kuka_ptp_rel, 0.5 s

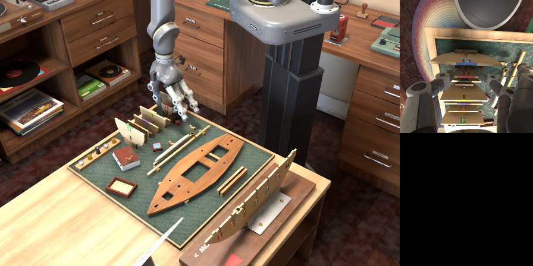R joints 10 45 6 130 -23 3 -96, 442 -11 897, 6 5 -100, -39 92 3, 50, tips 0 -38 176, 30 114 166, 0 36 178, -30 114 166. Torso joints 926. Base. Camera 888 1158 1806, -34 -69 -64, -89 46 -2

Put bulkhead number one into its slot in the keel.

PTP_REL {A1 -14.06, A2 -7.46, A3 1.35, A4 -2.11, A5 7.79, A6 10.32, A7 2.87}
GRIP(35.9)
SET_index({index_x 0.0, index_y -11.0, index_z 6.1})
SET_ring({ring_x 0.0, ring_y -12.3, ring_z 7.2})
